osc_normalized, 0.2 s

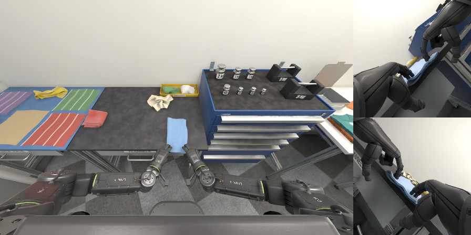R 404 -56 796, 53 22 -82, 76 31 58, 58, tips 12 4 104, 20 75 106, 5 75 106, -8 34 55, -18 34 49. L 403 49 795, 53 -21 -82, -76 31 -57, 58, tips 13 -4 104, 20 -75 105, 6 -75 105, -8 -34 56, -18 -33 50. Base. Head 0 50. Camera 129 0 1448, 64 0 -77, 0 -100 0

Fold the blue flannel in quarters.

[-0.002, 0.000, -0.002, 0.000, 0.000, 0.000, -0.37, 0.000, 0.000, 0.000, 0.006, -0.008, -0.001, 0.000, 0.000, 0.000, 0.000, 0.000, 0.000, 0.000, 0.000, 0.000, 0.003, 0.000, 0.005, -0.001, -0.005, 0.001, -0.38, 0.000, 0.000, 0.000, 0.000, 0.000, 0.000, -0.006, 0.007, 0.000, 0.000, 0.000, 0.000, 0.000, 0.000, 0.000, 0.000, 0.000, 0.000, 0.000, 0.000]
